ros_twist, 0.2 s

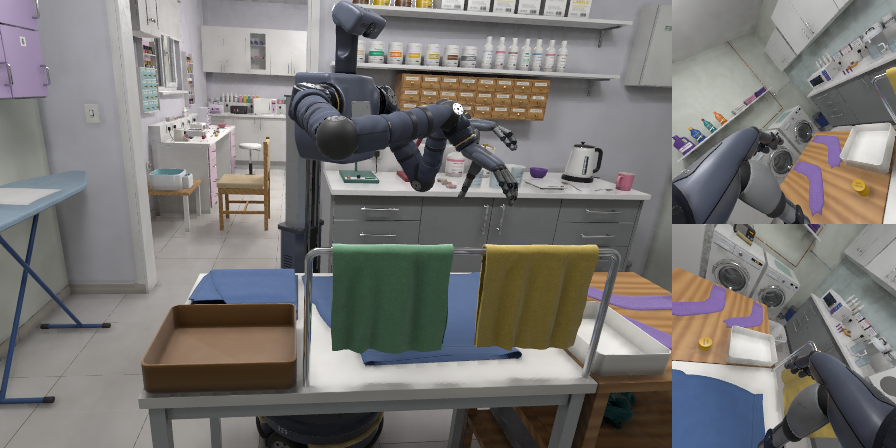R 571 -160 366, 4 0 -100, 99 9 4, 96, tips 15 -12 123, 21 106 124, 4 106 125, -13 107 122, -28 104 102. L 508 168 433, 47 0 -88, -88 0 -47, 96, tips 15 12 123, 21 -106 124, 4 -106 125, -13 -107 122, -28 -104 102. Base. Camera 791 -1235 614, -50 81 -31, 85 53 4

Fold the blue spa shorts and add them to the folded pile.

right_twist: {linear: {x: -0.019, y: -0.012, z: -0.015}, angular: {x: 0.00, y: 0.14, z: -0.10}}
right_gripper: {position: 0.096}
right_thumb: {thumb_x: 0.000, thumb_y: 0.000, thumb_z: 0.000}
right_index: {index_x: 0.000, index_y: 0.000, index_z: 0.000}
right_middle: {middle_x: 0.000, middle_y: 0.000, middle_z: 0.000}
right_ring: {ring_x: 0.000, ring_y: 0.000, ring_z: 0.000}
right_little: {little_x: 0.000, little_y: 0.000, little_z: 0.000}
left_twist: {linear: {x: 0.000, y: 0.000, z: 0.000}, angular: {x: 0.00, y: 0.00, z: 0.00}}
left_gripper: {position: 0.096}
left_thumb: {thumb_x: 0.000, thumb_y: 0.000, thumb_z: 0.000}
left_index: {index_x: 0.000, index_y: 0.000, index_z: 0.000}
left_middle: {middle_x: 0.000, middle_y: 0.000, middle_z: 0.000}
left_ring: {ring_x: 0.000, ring_y: 0.000, ring_z: 0.000}
left_little: {little_x: 0.000, little_y: 0.000, little_z: 0.000}
cmd_vel: {linear: {x: 0.000, y: 0.000}, angular: {z: 0.00}}
